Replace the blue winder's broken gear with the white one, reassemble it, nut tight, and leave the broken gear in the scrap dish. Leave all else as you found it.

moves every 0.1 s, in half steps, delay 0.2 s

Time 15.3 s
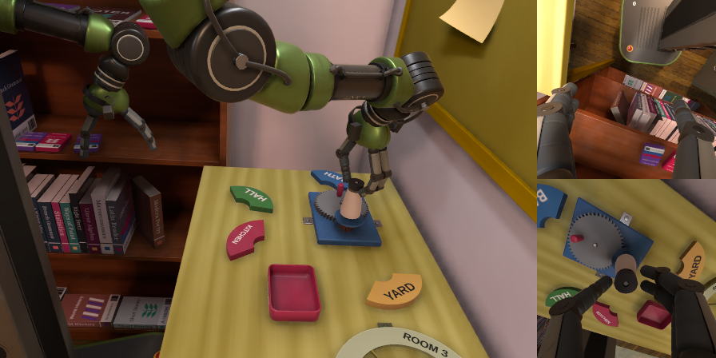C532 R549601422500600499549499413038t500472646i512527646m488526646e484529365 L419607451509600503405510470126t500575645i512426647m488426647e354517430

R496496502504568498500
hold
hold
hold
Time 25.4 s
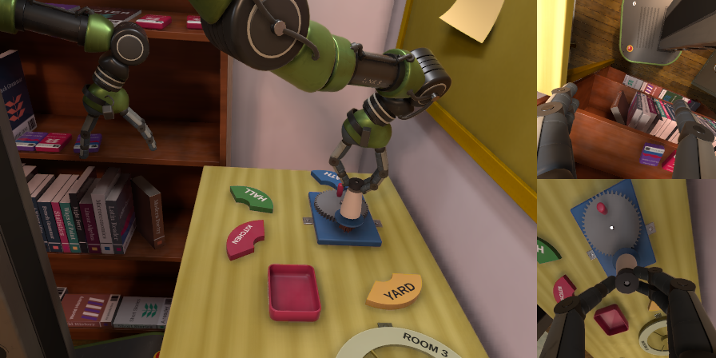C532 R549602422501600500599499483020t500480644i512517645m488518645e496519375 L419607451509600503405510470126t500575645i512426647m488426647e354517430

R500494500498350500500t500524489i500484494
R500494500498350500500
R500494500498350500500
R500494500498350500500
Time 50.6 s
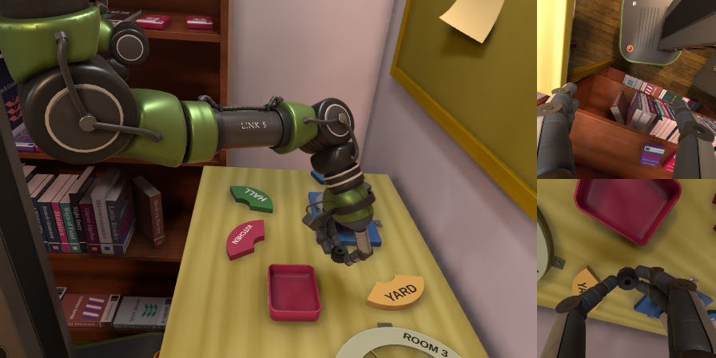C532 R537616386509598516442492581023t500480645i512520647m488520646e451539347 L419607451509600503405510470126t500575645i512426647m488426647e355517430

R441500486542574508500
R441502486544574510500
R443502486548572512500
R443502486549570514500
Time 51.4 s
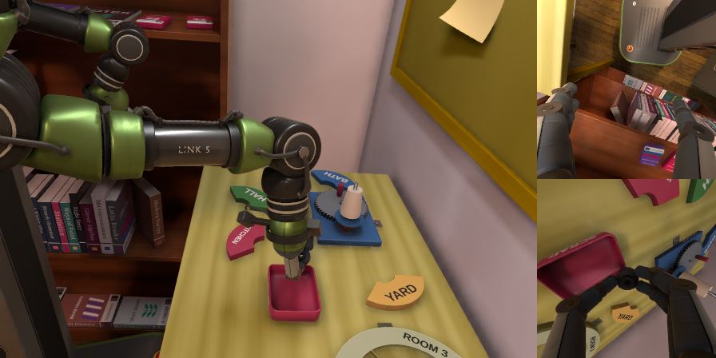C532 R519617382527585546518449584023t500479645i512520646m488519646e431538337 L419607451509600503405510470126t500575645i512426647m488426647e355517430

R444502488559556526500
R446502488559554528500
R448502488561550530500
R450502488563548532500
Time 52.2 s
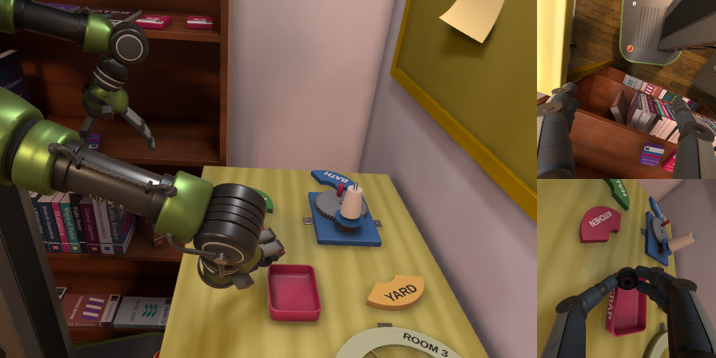C532 R502617378541556572572431513023t500479645i512520646m488519646e415534346 L419607451509600503405510470126t500575645i512426647m488426647e354517430

R466514493566532545500
R470524493564530547500
R478540495558524544500
R484552495551518538500
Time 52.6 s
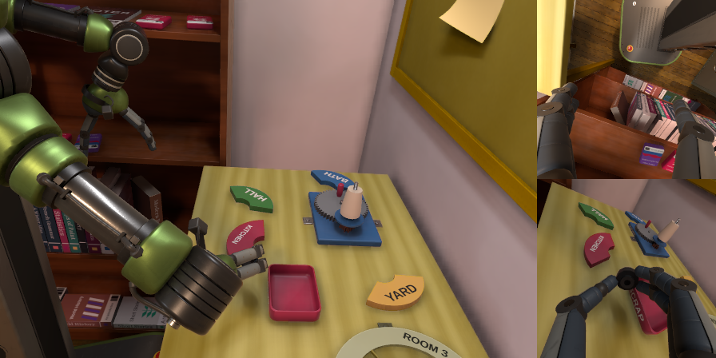C532 R495618377546539580584452475023t500479645i512520646m488519646e421536354 L419607451509600503405510470126t500575645i512426647m488426647e354517430

R492552498535512525500
R496546498519506515500
R498536500
R498526502
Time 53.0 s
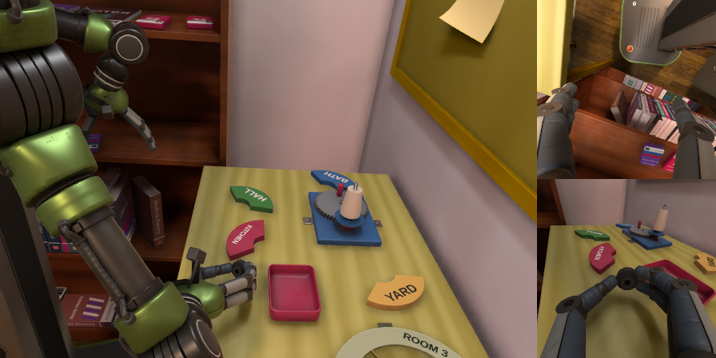C532 R492625377549525584587480455023t500479645i512520646m488519646e436539350 L419607451509600503405510470126t500575645i512426647m488426647e354517430

R498516502
hold
hold
hold
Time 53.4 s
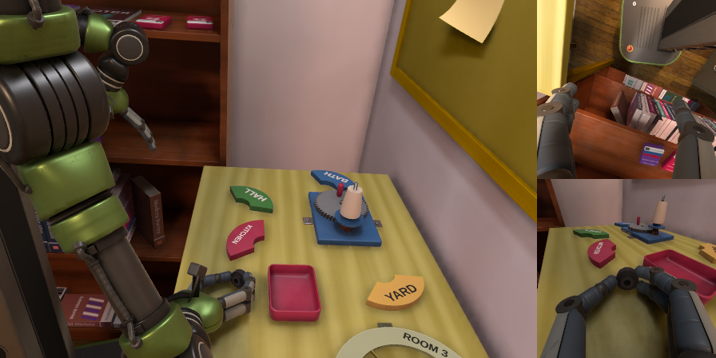C532 R492630377549523584587485453023t500479645i512520646m488519646e444540345 L419607451509600503405510470126t500575645i512426647m488426647e355517430

hold
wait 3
R502502502
hold
hold
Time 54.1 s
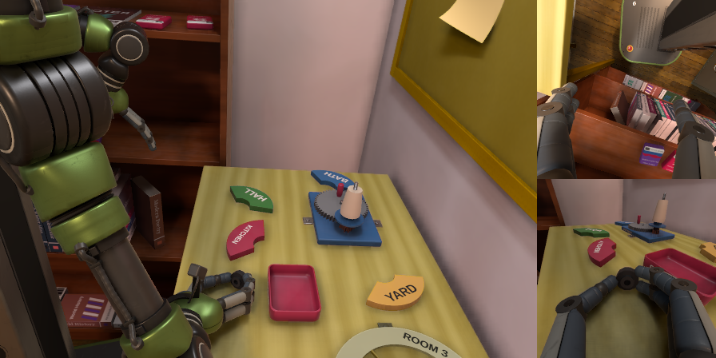C532 R492630377549524584587485453023t500479645i512520646m488519646e444540345 L419607451509600503405510470126t500575645i512426647m488426647e355517430

hold
R500500500
hold
hold
R500502500t500503499i500498500m500498500
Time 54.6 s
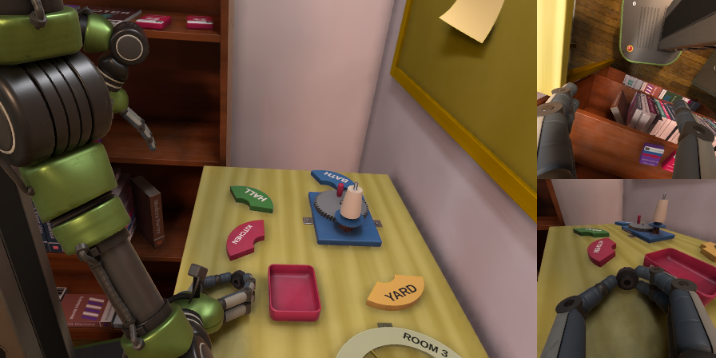C532 R492630377549523584587485453023t500479645i512520646m488519646e444540345 L419607451509600503405510470126t500575645i512426647m488426647e355517430

Rt500500499i500500501m500499500
Rt500498500i500501500m500501500
Rt500497500i500502499m500503499
Rt500496500i500504499m500504499
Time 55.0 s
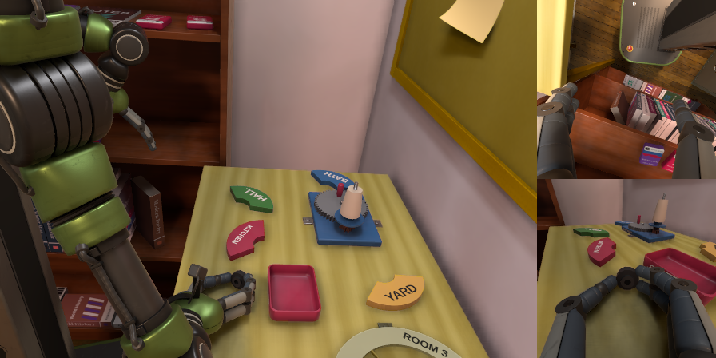C532 R492630377549523584587485453024t500479645i512521647m488520647e444540345 L419607451509600503405510470126t500575645i512426647m488426647e355517430

Rt500495500i500505500m500506500
Ri500506500
Ri500503500
Ri500501500
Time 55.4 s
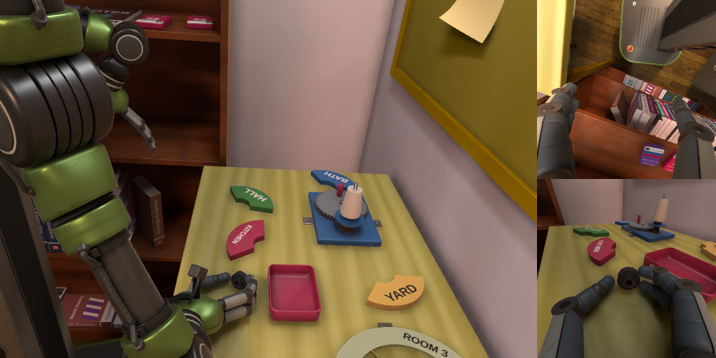C532 R492630377549524584587485453033t500474645i512525646m488525646e445540344 L419607451509600503405510470126t500575645i512426647m488426647e355517430

hold
hold
R500498500490500508500
R502498502479502515500
R502494504465504525500
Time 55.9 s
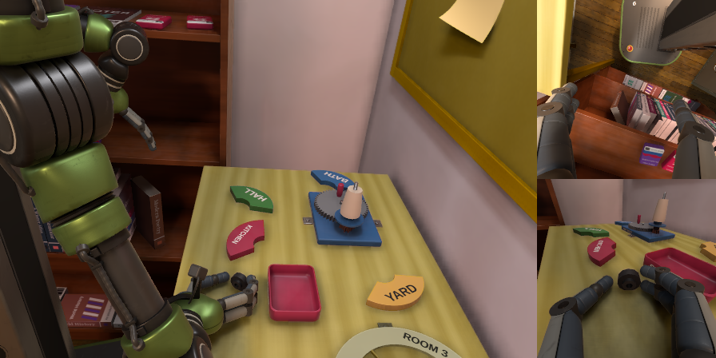C532 R492630377549524584587485453037t500473645i512527646m488526646e445540344 L419607451509600503405510470126t500575645i512426647m488426647e355517430

R502490504457506530500
R502490504449508534500
R502490504447508536500
R504490504444508538500
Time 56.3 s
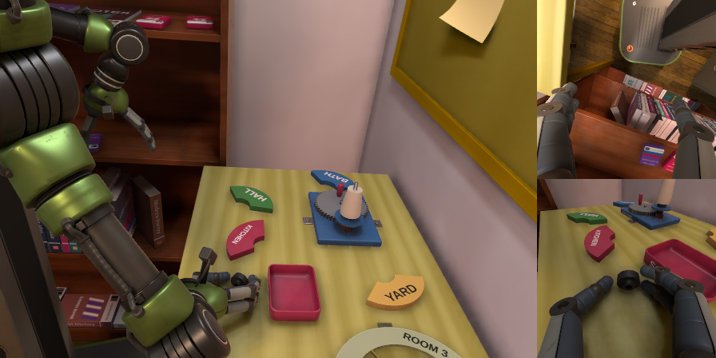C532 R493630377546545577588488455037t500473645i512527646m488527646e433539350 L419607451509600503405510470126t500575645i512426647m488426647e355517431

R504490504444508538500
R504492506444508538500m500499500
R506492508444508538500
R506494508444508538500
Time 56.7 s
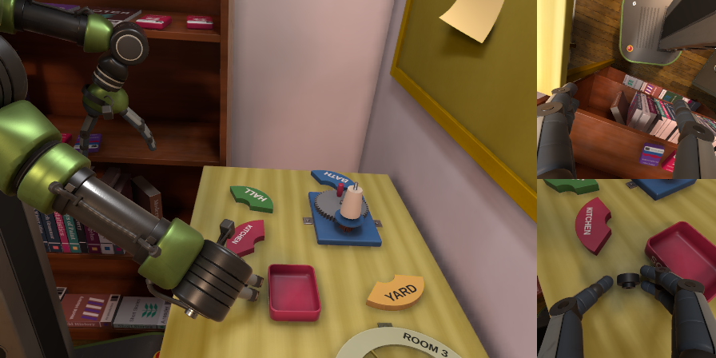C532 R493630377535575556589492455037t500473645i512527646m488527646e421536348 L419607451509600503405510470126t500575645i512426647m488426647e355517431

R508494508444508538500
R506498508444508538500
R508498508447508536500
R506500508453508532500
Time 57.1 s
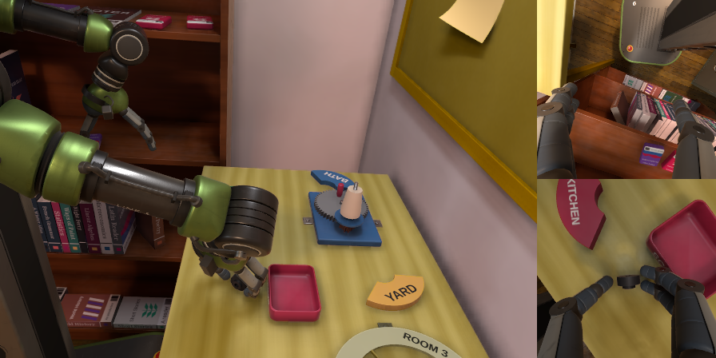C532 R493629378519594529588497453037t500473645i512527646m488527646e422537340 L419607451509600503405510470126t500575645i512426647m488426647e355517430

R504498506461506527500
R502500504473504519500
hold
R500500500
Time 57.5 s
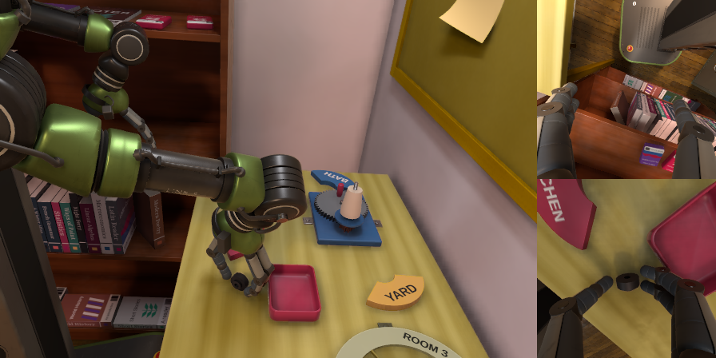C532 R494629378503600504587499450037t500473645i512527646m488527646e433539339 L419607451509600503405510470126t500575645i512426647m488426647e354517430

hold
hold
hold
Rt500505500i500496500m500496500
hold
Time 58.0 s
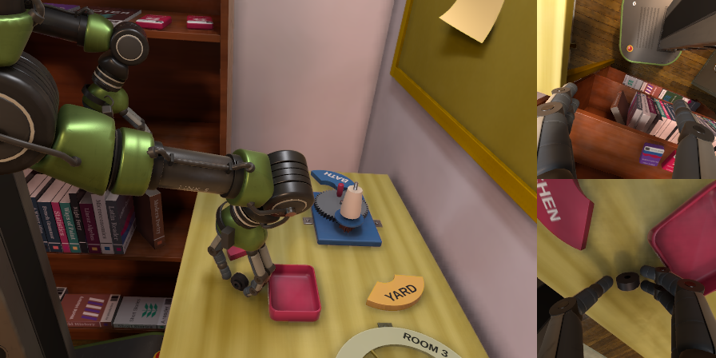C532 R494629378500600500586500450037t500473645i512527646m488527646e436539340 L419607451509600503405510470126t500575645i512426647m488426647e354517430

Ri500496500m500496500
Rt500505500i500496500m500496500
Ri500496500m500496500
Rt500504500i500496500m500496500
Rt500499500i500496500m500501500
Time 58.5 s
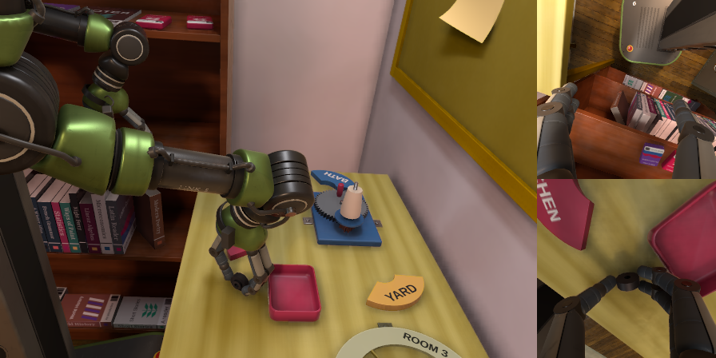C532 R494629379500600500586500450025t500479645i512522646m488522646e436539340 L419607451509600503405510470126t500575645i512426647m488426647e355517430

Rt500501500i500501500m500499500
Rt500505498i500498499m500497499
Rt500508498i500497499m500495499
R500500500502500498500i500496499
R498498498508498494500
R498496496518498489500m500495499
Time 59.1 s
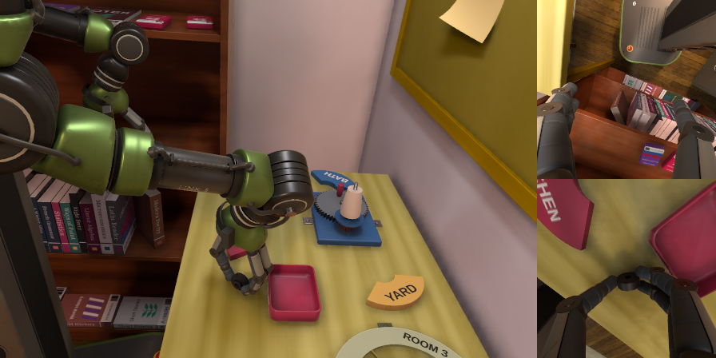C532 R494629379500600500586500450022t500481645i512520646m488521646e436539340 L419607451509600503405510470126t500575645i512426647m488426647e355517430

R496492494529496481500i500495499
R496492494539496473500
R494492494545494468500t500506498
R494492494547494466500
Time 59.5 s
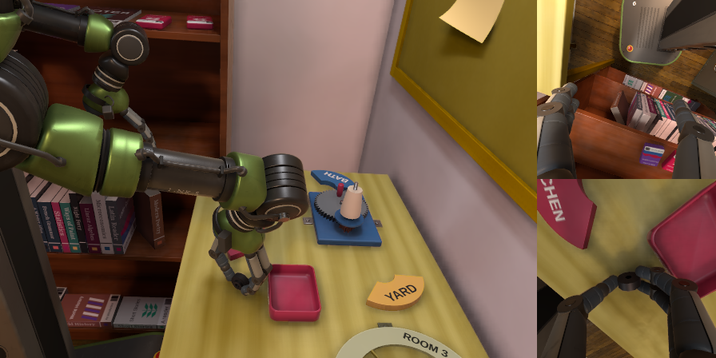C532 R494629378505600508587500450022t500482645i512520646m488521647e432539339 L419607451509600503405510470126t500575645i512426647m488426647e355517430

R494494494547494466500
R496496494547496466500m500494498
R496500494549496464500
R496502494549494464500
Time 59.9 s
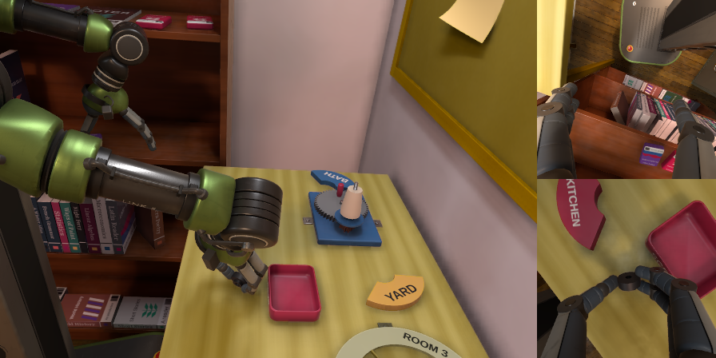C532 R493628378521592533588497453021t500482645i512520646m488521647e421536340 L419607451509600503405510470126t500575645i512426647m488426647e355517430

R498504494547494464500
R498506496547494466500
R498510496547494466500
R498512496549494466500
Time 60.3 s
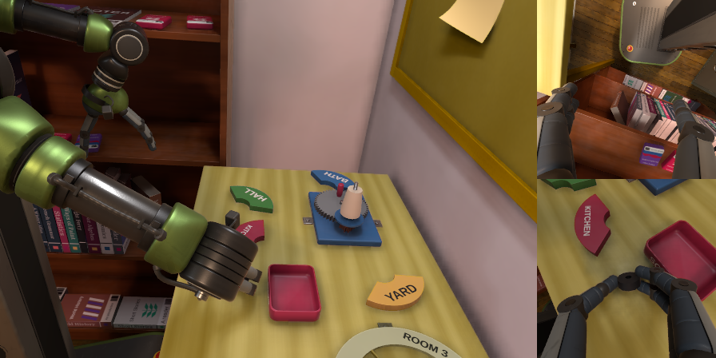C532 R493628377536574556588493454021t500482645i512520646m488520646e419536347 L419607451509600503405510470126t500575645i512426647m488426647e354517430

R498514496549494466500t500507497i500494498m500494498
R500514496547494466500t500508497m500493498
R500512496541496470500
R500510498533496475500
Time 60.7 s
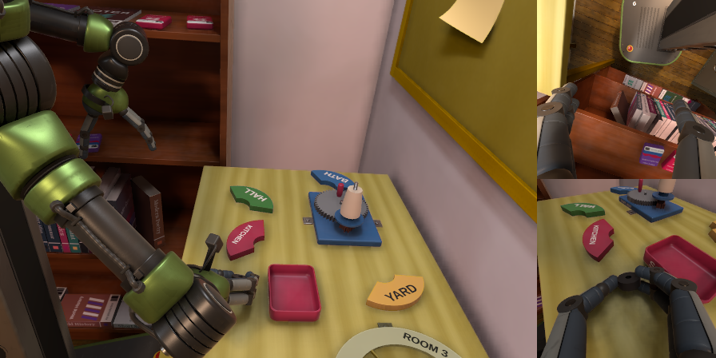C532 R493629377545549575588489454021t500482645i512520646m488520646e428538351 L419607451509600503405510470126t500575645i512426647m488426647e354517430

R500506498521498485500
R500502500510498492500
hold
hold
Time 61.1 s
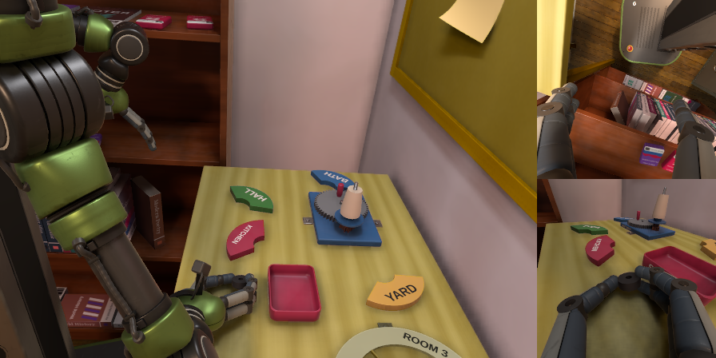C532 R493630377549526583587485453020t500482645i512520646m488520646e443540345 L419607451509600503405510470126t500575645i512426647m488426647e354517430

hold
hold
Rt500507498
Rt500503499i500498499m500497499
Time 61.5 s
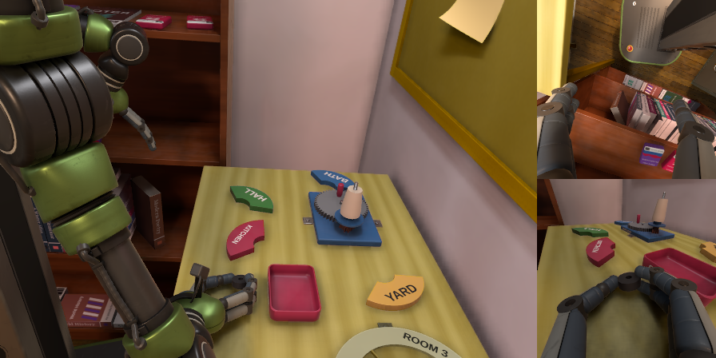C532 R493630377549524584587485453020t500482645i512520646m488520646e444540344 L419607451509600503405510470126t500575645i512426647m488426647e354517430

R500502500t500494500i500504500m500504500
Rt500489500i500509500m500508500
Rt500488500i500509500m500508500
Rt500492501i500507501m500507500
Ri500503500m500503500
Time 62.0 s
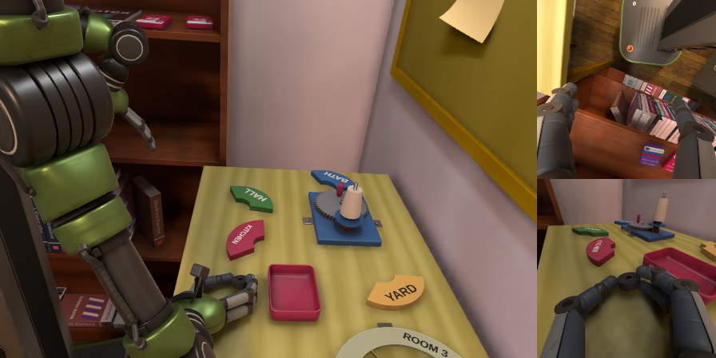C532 R493631377549524584587485453029t500477645i512523646m488524646e445540344 L419607451509600503405510470126t500575645i512426647m488426647e355517430

hold
hold
Rt500501500
R500500500502500500500
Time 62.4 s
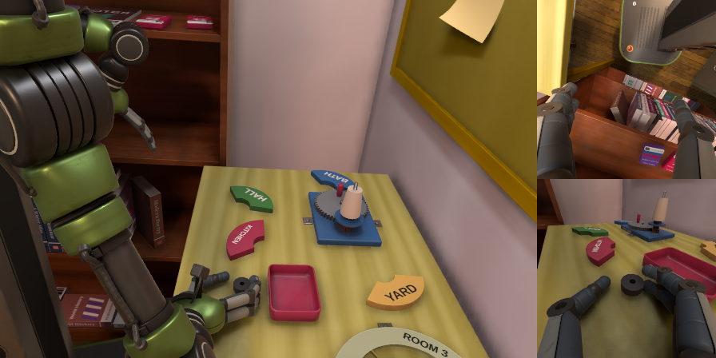C532 R493631377549524584587485453043t500469646i512529646m488529647e445540344 L419607451509600503405510470126t500575645i512426647m488426647e355517430

hold
hold
hold
hold
R502482498
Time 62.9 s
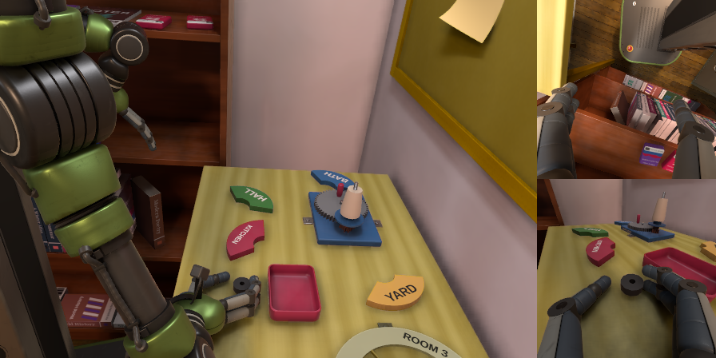C532 R493631377549523584587485453042t500470646i512529646m488529647e446540344 L419607451509600503405510470126t500575645i512426647m488426647e355517430

R506464496498500498500
R510442498490498492500
R510430504483494485500
R516436513465486473500
R523452521449480464500
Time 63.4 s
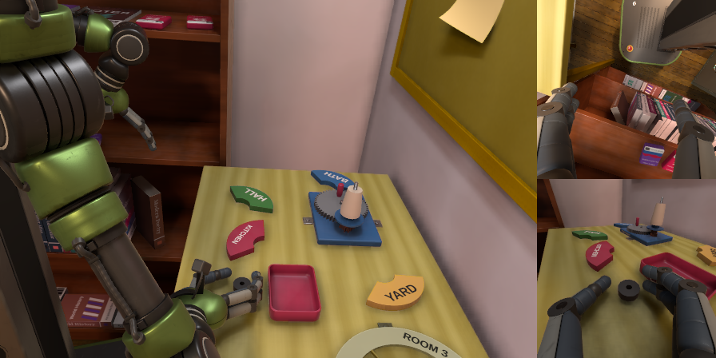C532 R494626376549524584587483454042t500470646i512529646m488529647e440539347 L419607451509600503405510470126t500575645i512426647m488426647e355517430

R531468527438474458500
R537478529432472457500
R543480532430468459500
R547478536429464463500
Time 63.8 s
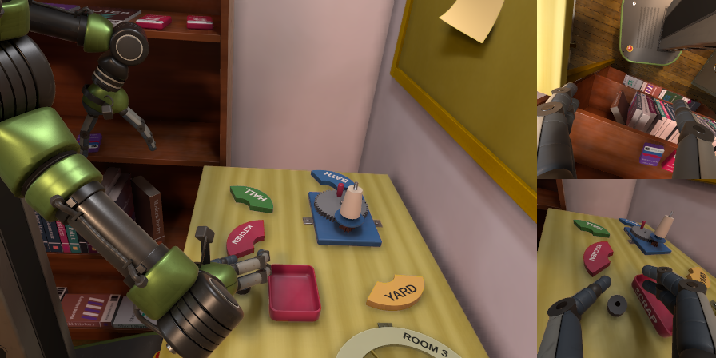C532 R497619379546537581586460470042t500470646i512529646m488529647e424537352 L419607451509600503405510470126t500575645i512426647m488426647e354517431

R550474540431458467500
R550470542431456469500
R552466544433452473500
R554462546433448475500
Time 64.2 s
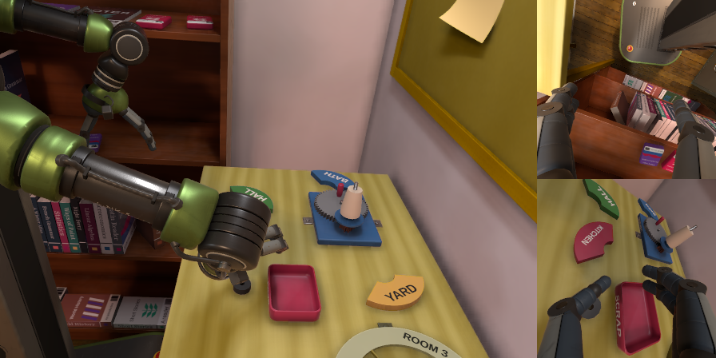C532 R503616384540558571578438507042t500470646i512529646m488529647e418535342 L419607451509600503405510470126t500575645i512426647m488426647e355517430

R554460546435444479500
R554458546437442482500
R554458546439438486500
R554456546440436488500
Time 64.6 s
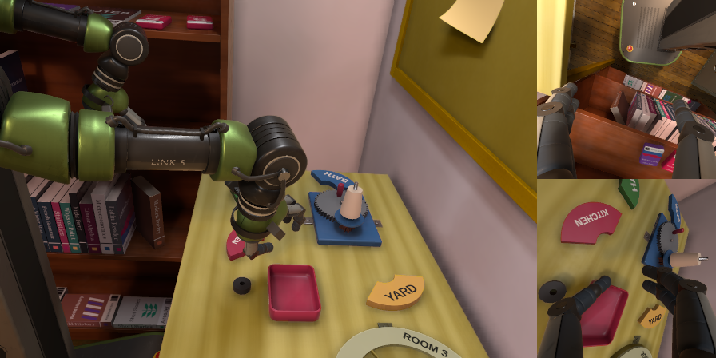C532 R511612391531577556561439551042t500470646i512529646m488529647e428538336 L419607451509600503405510470126t500575645i512426647m488426647e355517430

R554456548442432492500
R554456548446430496500
R556456548450426500500
R556456548454424502500
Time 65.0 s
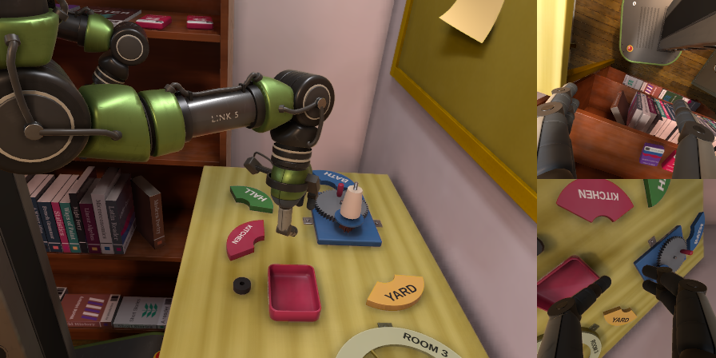C532 R520605397521591537533458585042t500470646i512529646m488529647e444540342 L419607451509600503405510470126t500575645i512426647m488426647e354517430

R556458548458422502500
R556462548462420505500
R556466548466418505500
R556468548472416505500
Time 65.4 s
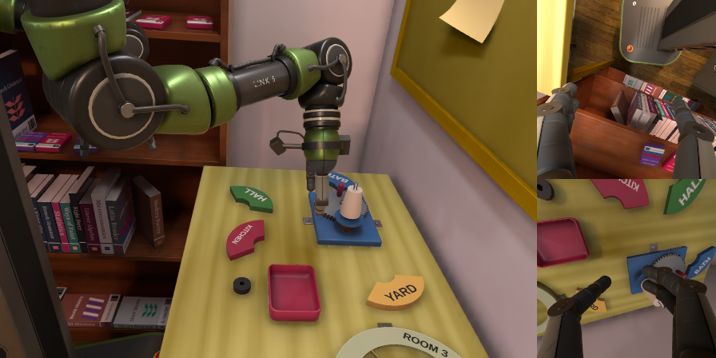C532 R529599405509598518493483598042t500470646i512529646m488529647e458538355 L419607451509600503405510470126t500575645i512426647m488426647e354517430

R554474546480414505500
R554482544486414503500
R552490542492412502500
R550494540496412500500
